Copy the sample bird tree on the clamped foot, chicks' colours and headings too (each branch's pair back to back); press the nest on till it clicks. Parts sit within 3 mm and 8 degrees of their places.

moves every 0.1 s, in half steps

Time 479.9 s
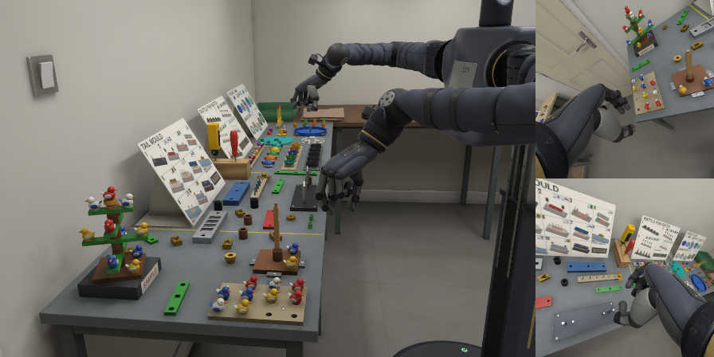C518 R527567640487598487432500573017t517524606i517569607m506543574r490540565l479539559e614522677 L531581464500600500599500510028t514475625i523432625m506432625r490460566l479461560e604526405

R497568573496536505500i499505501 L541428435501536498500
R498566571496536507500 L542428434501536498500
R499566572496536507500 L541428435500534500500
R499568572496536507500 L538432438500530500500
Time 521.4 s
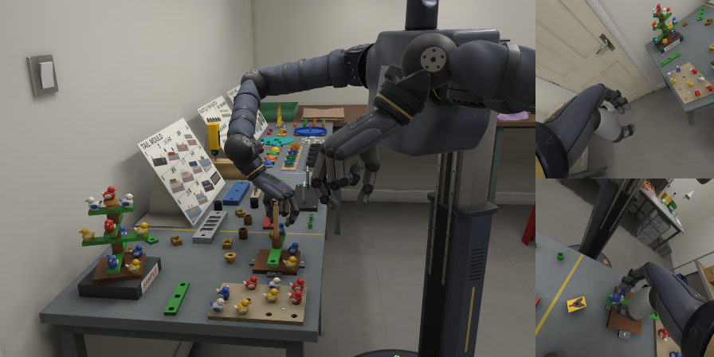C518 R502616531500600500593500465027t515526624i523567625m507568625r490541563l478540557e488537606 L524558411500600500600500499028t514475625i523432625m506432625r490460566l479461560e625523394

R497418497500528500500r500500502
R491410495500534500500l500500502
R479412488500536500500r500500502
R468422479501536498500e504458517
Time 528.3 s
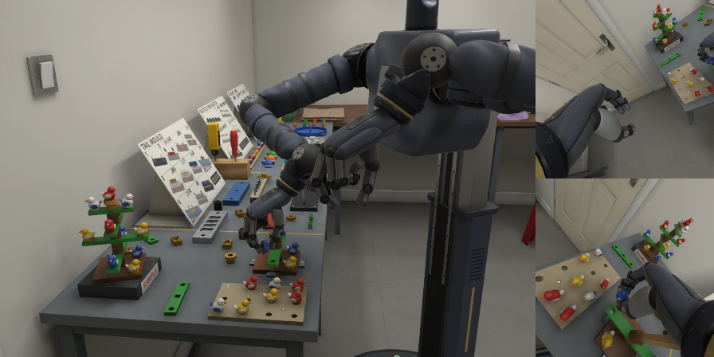C518 R492616491497600498402497481015t515531624i524561625m506562625r490542556l478542551e488552570 L524558412500600500600500499028t514475625i523432625m506432625r490460566l479461560e625523394

R527522520502524501500
R514526512503514500500
R503518505
R502508501500502500500
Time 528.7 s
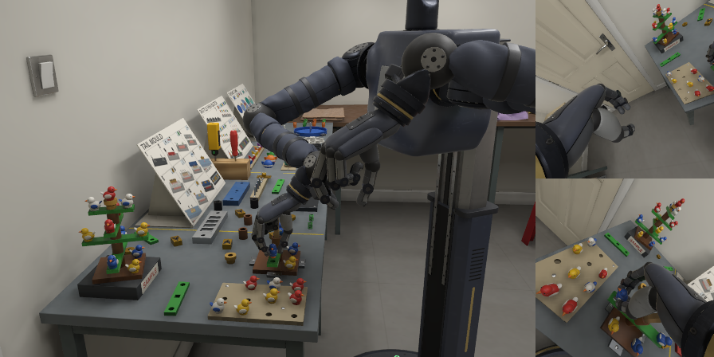C518 R496620494496600499400496494015t515531624i524561625m506562625r490542556l478542551e490557569 L524558411500600500600500499028t514475625i523432625m506432625r490460566l479461560e625523394

hold
hold
R500506500
R500510500
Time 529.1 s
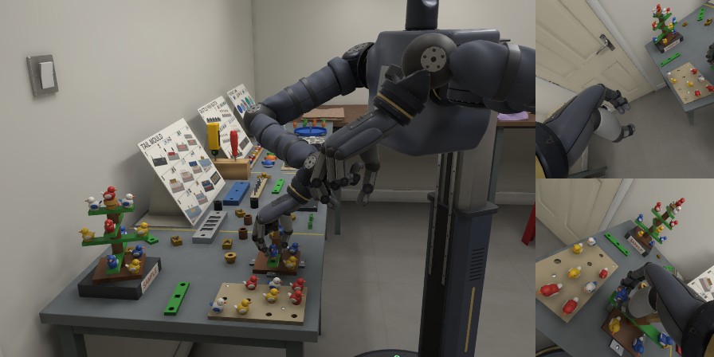C518 R496621494496600499400496494015t515531624i524561625m506562625r490542556l478542551e490558569 L524558412500600500600500499028t514475625i523432625m506432625r490460566l479461560e625523394

R500510500
R499506502
R497506503
hold
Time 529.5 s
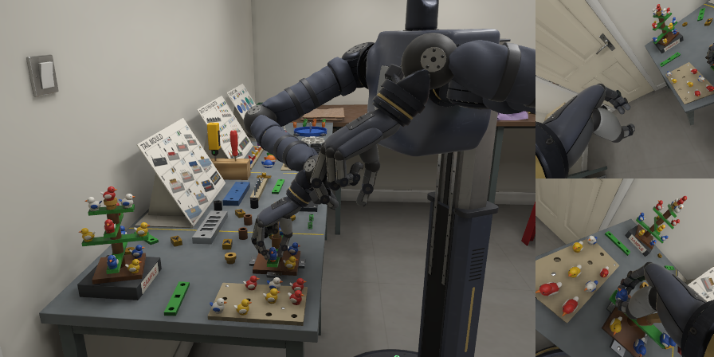C518 R496623495496600499400496494015t515531624i524561625m506562625r490542556l478542551e490559569 L524558411500600500600500499028t514475625i523432625m506432625r490460566l479461560e625523394

R499504502
R500504500
hold
hold
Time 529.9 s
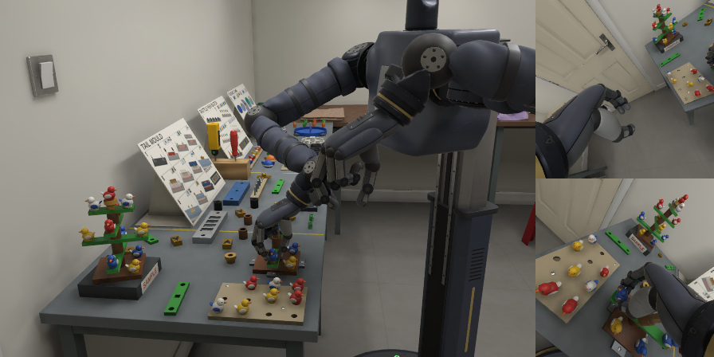C518 R496623495496600499400496494015t515531624i524561625m506562625r490542556l478542551e491559569 L524558411500600500600500499028t514475625i523432625m506432625r490460566l479461560e625523394

hold
R500504500
R499508502t500508498i499495498m500496499r500501500
Rt500503500i500498500m500499500
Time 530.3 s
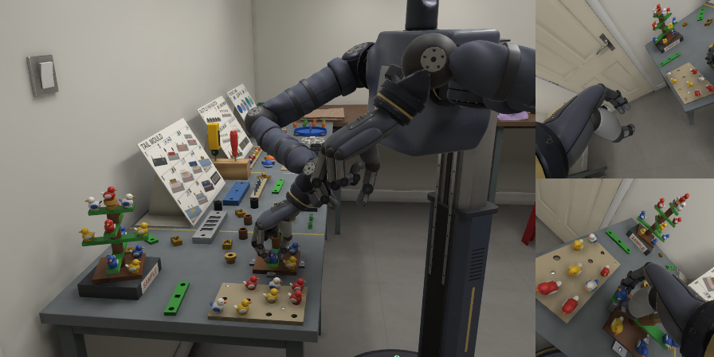C518 R496624495496600499400496494015t515531624i524561625m507562625r490543556l478542551e491559569 L524558411500600500600500499028t514475625i523432625m506432625r490460566l479461560e625523394

Rt500499500i500501500m500501500r500499500
Rt500498500i500502500m500502500r500499500
Rt500497500i500504500m500503500
Rt500496500i500504500m500504500
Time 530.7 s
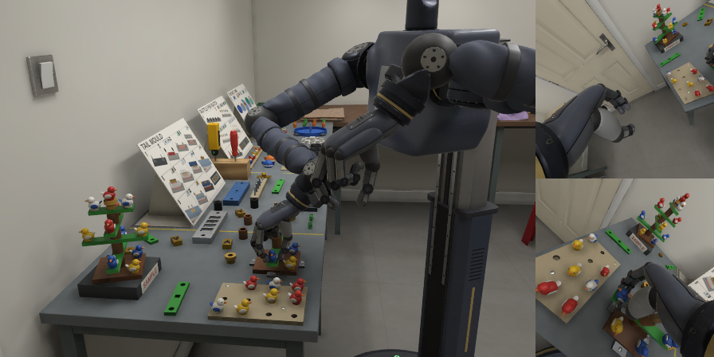C518 R496624495496600499400496494021t514528625i524564626m507565625r490542556l478542551e491559569 L524558411500600500600500499028t514475625i523432625m506432625r490460566l479461560e625523394

Rt500497500i500504500r500500501l500499501
Rr500498503
Rm500501500r500499506l500499504
hold
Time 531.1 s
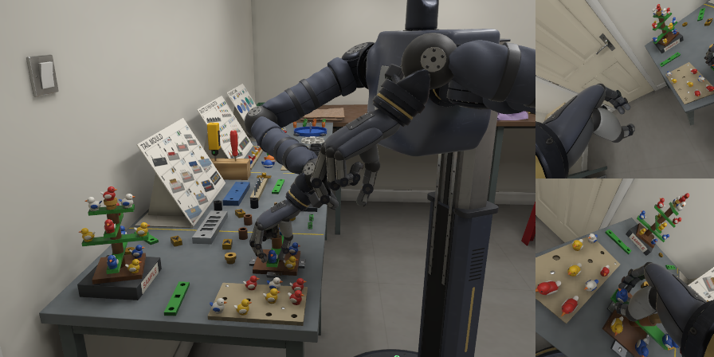C518 R496624495496600499400496494026t514526624i524567625m507567625r490540561l478540553e491559569 L524558411500600500600500499028t514475625i523432625m506432625r490460566l479461560e625523394

R500496500r500500503l501499506
R500484500r500500502
R497470503r500500502l501499504e490482502
R486462514497502500500r500500502l500500502e485472518
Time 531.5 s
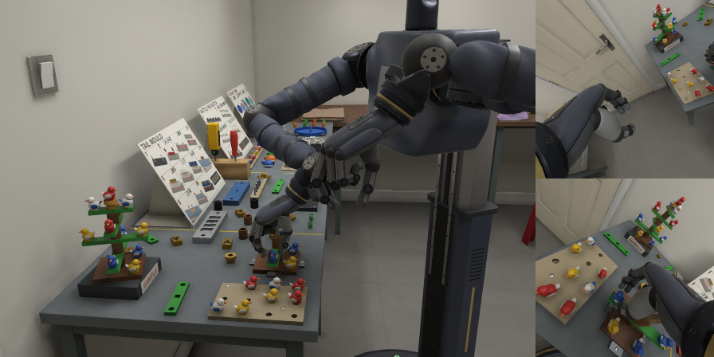C518 R495620495496600498400496494026t514526624i524567625m507567625r490540564l479539559e490558569 L524558411500600500600500499028t514475625i523432625m506432625r490460566l479461560e625523394

R469464531r500500502
R446474549496504499500r500500502
R429486566494504498500
R424496575493504499500e496472598
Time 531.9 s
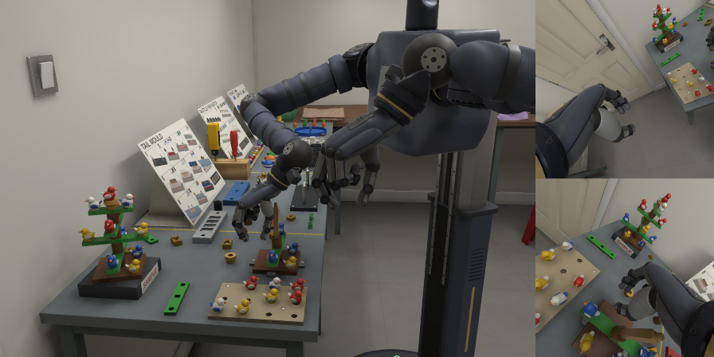C518 R483615506497600495400497497026t514526624i524567625m507567625r490540566l479539559e487552583 L524558411500600500600500499028t514475625i523432625m506432625r490460566l479461560e625523394

R426500579493506499500e503472599
R438498587493506499500e512474604
R450498594490504499500e522474607
R464500600490504499500e532476608
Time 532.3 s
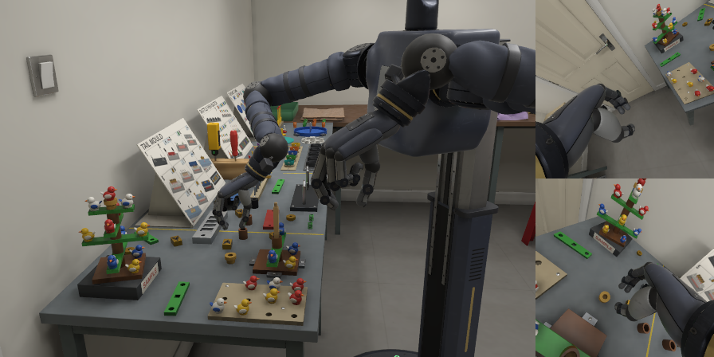C518 R470615525497599489400497501026t514526624i524567625m507567625r490540566l479539559e489546605 L524558411500600500600500499028t514475625i523432625m506432625r490460566l479461560e625523394

R473500605493506499500e541476604
R484500607493506499500e550476602
R493500606493506499500e559476601
R501500602493504499500e564474592
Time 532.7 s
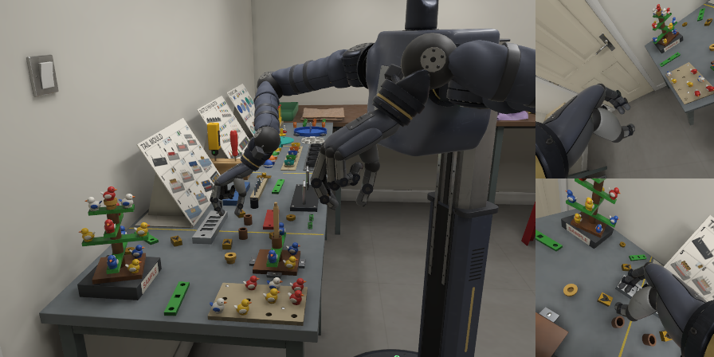C518 R467615548497599483400498505026t514526624i524567625m507567625r490540566l479539559e500541628 L524558412500600500600500499028t514475625i523432625m506432625r490460566l479461560e625523394

R504500595494504501500
R504498573
R503500549497502500500
R501500524
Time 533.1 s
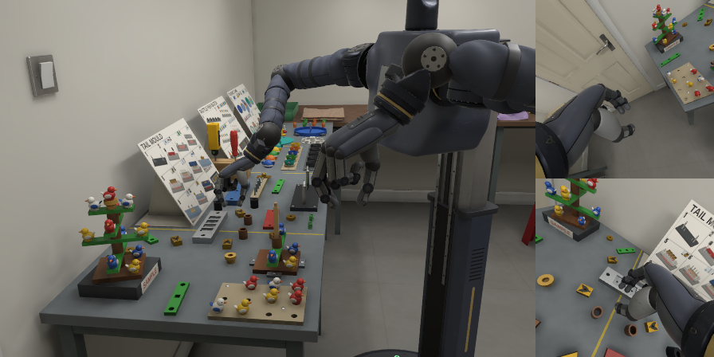C518 R468615562496598480400497507026t514526624i524567625m507567625r490540566l479539559e511537641 L524557412500600500600500499028t514475625i523432625m506432625r490460566l479461560e625523394

hold
hold
hold
hold
Rt500496501i499506501m499497498
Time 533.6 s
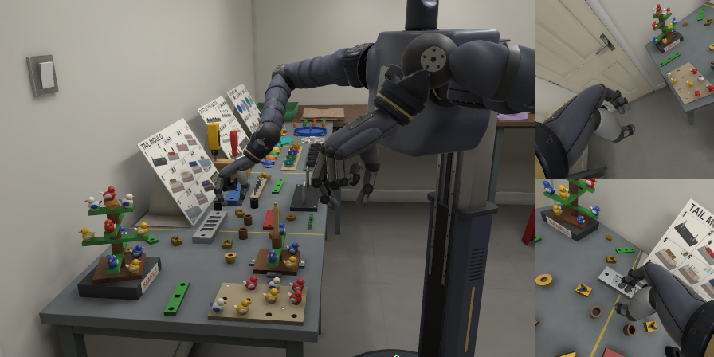C518 R468615562496598480400498507026t514526624i524567625m507567625r490540566l479539559e512536642 L524558412500600500600500499028t514475625i523432625m506432625r490460566l479461560e625523394

Rt500485502i497518502m498484486
R500500500t501472501i497530501m499479469
Rt501468498i494529498m501481459
Rt501476496i494520496m501492466
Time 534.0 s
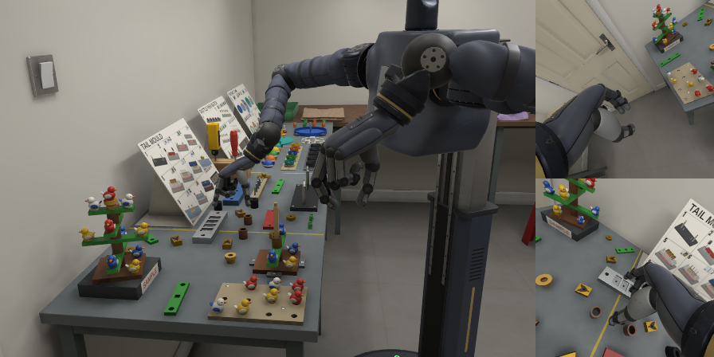C518 R468615562496598480400497507061t515496625i519600626m506544587r490540566l479539559e512536642 L524558412500600500600500499028t514475625i523432625m506432625r490460566l479461560e625523394

Rt500488497i495509497m501497484
Rm500499494
Rm500500496
hold
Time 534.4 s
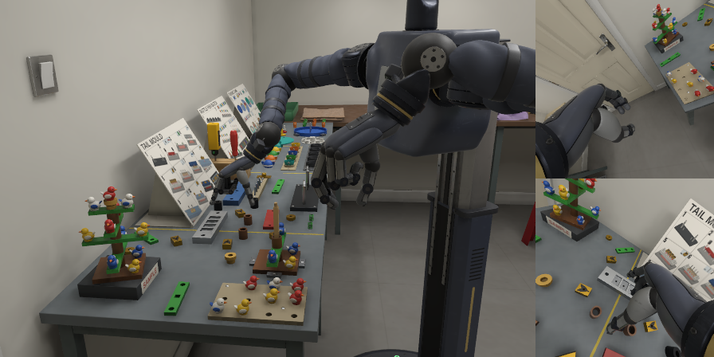C518 R468615562496598480400497507071t515488623i515606624m506543575r490540566l479539559e512536642 L524558412500600500600500499028t514475625i523432625m506432625r490460566l479461560e625523394

Rm500501498e507510504
Re516526506
Re519532505
Re520532507
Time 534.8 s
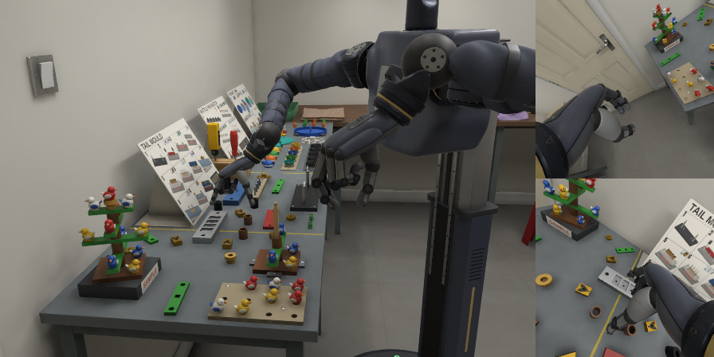C518 R468615562496598481400498507072t515488623i515606624m506544574r490540566l479539559e515540643 L524558412500600500600500499028t514475625i523432625m506432625r490460566l479461560e625523394

Re520532504
Re522532505
Re523534504
Re523534504
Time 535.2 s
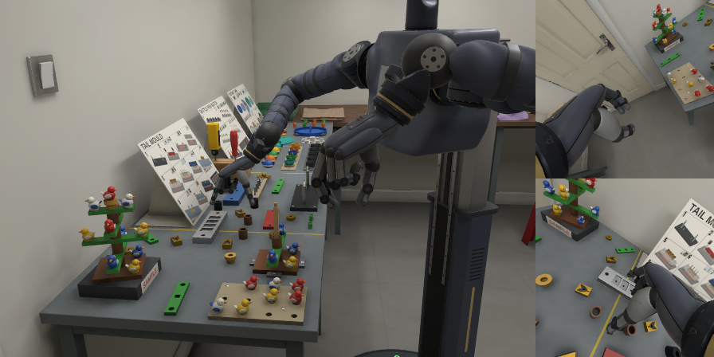C518 R468615562496598481400498507072t515488623i515606624m506544574r490540566l479539559e519547644 L524558412500600500600500499028t514475625i523432625m506432625r490460566l479461560e625523394

Re523536501
Re524538499
Re527540496
R500500500500500500500e528542495
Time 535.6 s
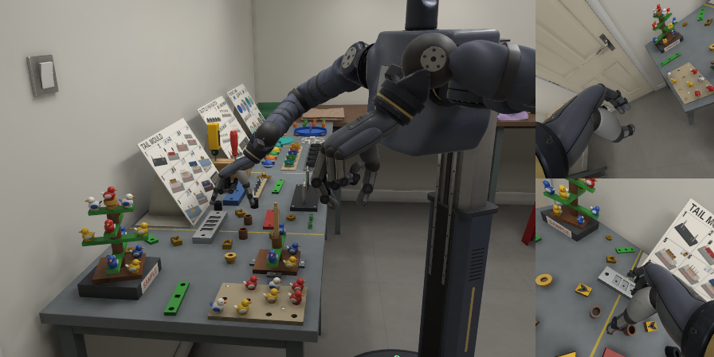C518 R468615562496598480400498507072t515488623i515606624m506544574r490540566l479539559e525555644 L524558412500600500600500499028t514475625i523432625m506432625r490460566l479461560e625523394

Re530546492
Re533550488
Re536554485
Re539556481
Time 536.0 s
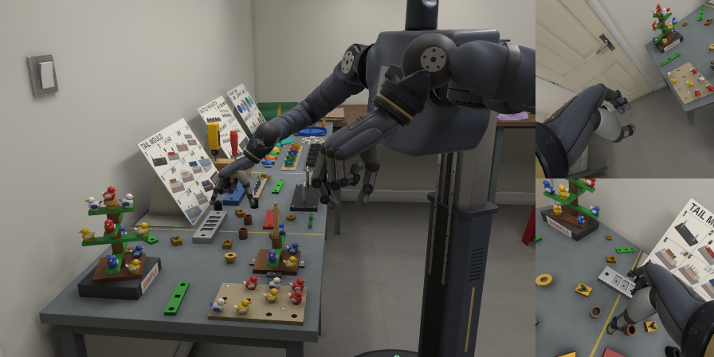C518 R468615562497598480400498507072t515488623i515606624m506544574r490540566l479539559e532566642 L524558412500600500600500499028t514475625i523432625m506432625r490460566l479461560e625523394

Re542560475
Re544564466
Re546566460
Re547564453
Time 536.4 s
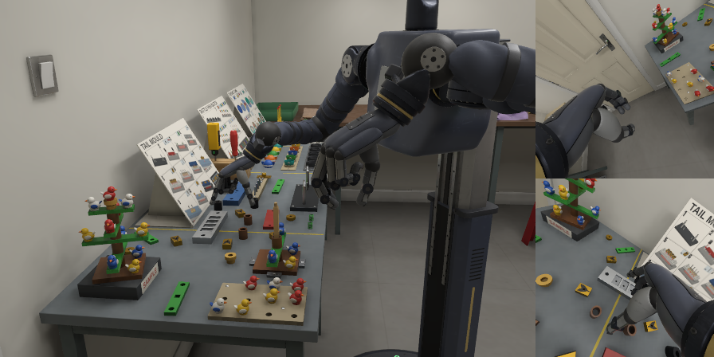C518 R468615562497598480400498507072t515488623i515606624m506544574r490540566l479539559e541579635 L524558412500600500600500499028t514475625i523432625m506432625r490460566l479461560e625523394

Re547564443
Re542556444
hold
hold
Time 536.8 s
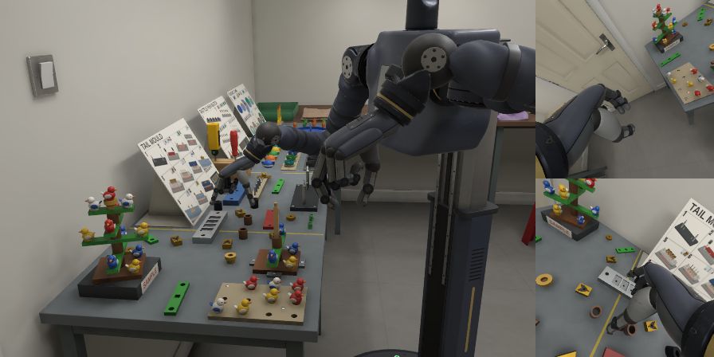C518 R468615562496598480400498507072t515488623i515606624m506544574r490540566l479539559e549589626 L524558411500600500600500499028t514475625i523432625m506432625r490460566l479461560e625523394

hold
R507502519t500503501i500497501
R517504543498502499500t500511502i500489502
R525506567496502499500t500511501i500489501
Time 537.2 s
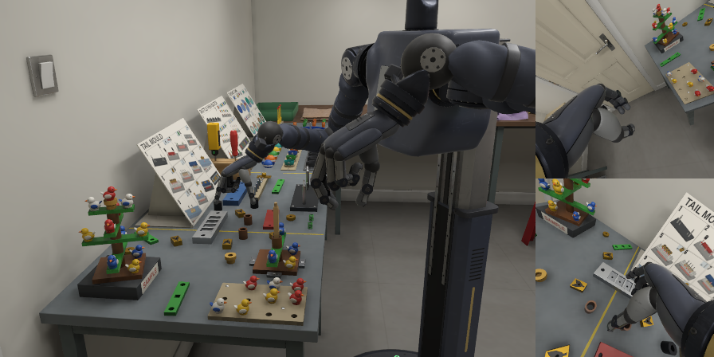C518 R470616568497598480400498508061t515495625i515598626m506544574r490540566l479539559e552587629 L524558411500600500600500499028t514475625i523432625m506432625r490460566l479461560e625523394

R530508585494502501500t500512500i500487498
R536510595494502501500t500508496i500489491
R537510599496504499500t500509491i501486483
R536510600496504499500t501512483i501489485
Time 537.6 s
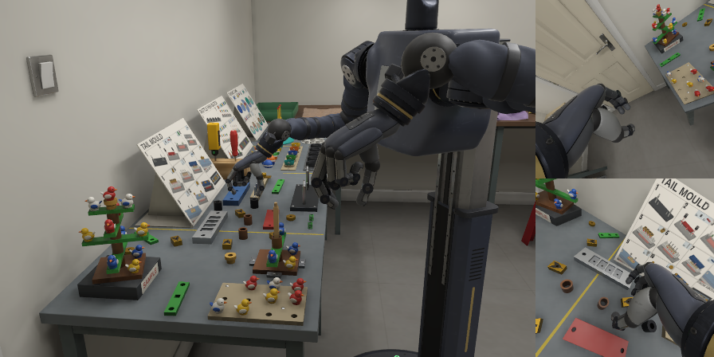C518 R477618588496597476400499510038t516508619i516580613m506544574r490540566l479539559e568576643 L524558412500600500600500499028t514475625i523432625m506432625r490460566l479461560e625523394

R536510600494504501500t501510485i501490491
R537510599494504501500t501512491i500497498
R537512599496504499500t500509497i500495500
R536512600496504499500t499501499i500497499e563458506
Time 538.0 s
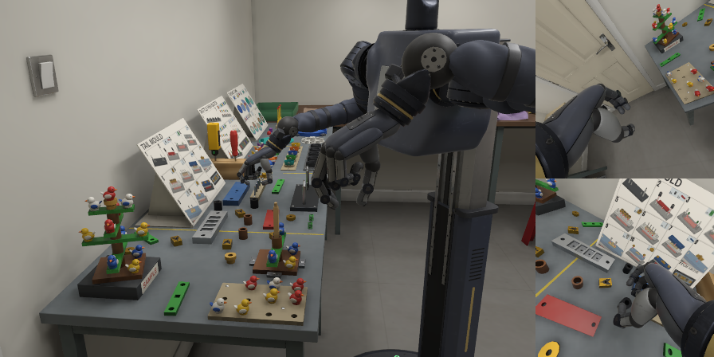C518 R485620609496596472401499512022t517521607i516573608m506544574r490540566l479539559e584562649 L524558412500600500600500499028t514475625i523432625m506432625r490460566l479461560e625523394

R536512600494504501500t500500499i501497500e566482487
R536510600494504501500t500501500e562500476
R536510600494504501500e553514468
R537512599496504499500t500499500i500499500e542530462
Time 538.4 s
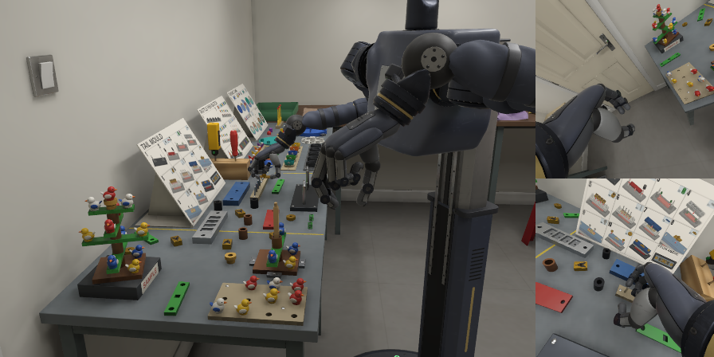C518 R493622631494595468401500516020t516522607i517571608m506544574r490540566l479539559e597561645 L524558412500600500600500499028t514475625i523432625m506432625r490460566l479461560e625523394

R536512598496504499500t500502499i500496499m500500499r500500499l500500499e529544456
R536512598494504501500t500501500i499499500m501500500r499500500l501500500e516554453
R537516596t500504499i500497499m500500499r500500499l500500499e501544464
R535522592497502500500t501501500i500502500m500500501r500500501l500500501e492522488
